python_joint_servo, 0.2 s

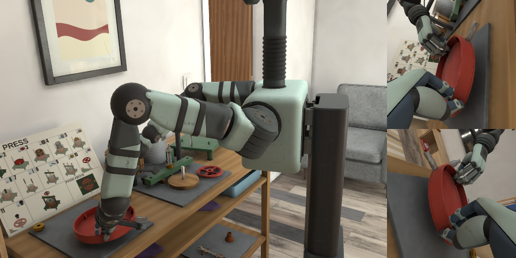R joints 94 0 50 66 1 -19 -102, 542 137 61, 24 20 -95, -13 98 17, 0, tips 12 35 103, 17 44 105, 3 46 106, -10 50 102. L joints 123 34 -20 108 -48 3 -96, 478 306 62, 32 1 -95, -55 82 -17, 0, tips 13 -34 104, 18 -43 106, 5 -45 105, -11 -48 101. Torso joints 822. Base. Camera -95 1014 643, 36 -89 -30, -93 -36 -5
right.servo_j([1.637, -0.004, 0.868, 1.161, 0.023, -0.331, -1.780])
right.gripper.move(0.000)
right.move_thumb(0.012, 0.035, 0.103)
right.move_index(0.017, 0.044, 0.105)
right.move_middle(0.003, 0.046, 0.106)
right.move_ring(-0.010, 0.050, 0.102)
left.servo_j([2.141, 0.596, -0.341, 1.882, -0.832, 0.057, -1.682])
left.gripper.move(0.000)
left.move_thumb(0.013, -0.034, 0.104)
left.move_index(0.018, -0.043, 0.106)
left.move_middle(0.005, -0.045, 0.105)
left.move_ring(-0.011, -0.048, 0.101)
torso.move(0.822)
base.move(0.000, 0.000, 0.000)

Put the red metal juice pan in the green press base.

right.servo_j([1.702, 0.043, 0.873, 1.243, 0.029, -0.320, -1.761])
right.move_thumb(0.018, 0.068, 0.082)
right.move_index(0.016, 0.024, 0.094)
right.move_middle(0.004, 0.033, 0.098)
right.move_ring(-0.010, 0.046, 0.100)
left.servo_j([2.223, 0.557, -0.361, 1.947, -0.814, 0.067, -1.661])
left.gripper.move(0.001)
left.move_thumb(0.018, -0.068, 0.082)
left.move_index(0.015, -0.019, 0.093)
left.move_middle(0.004, -0.033, 0.099)
left.move_ring(-0.010, -0.046, 0.100)
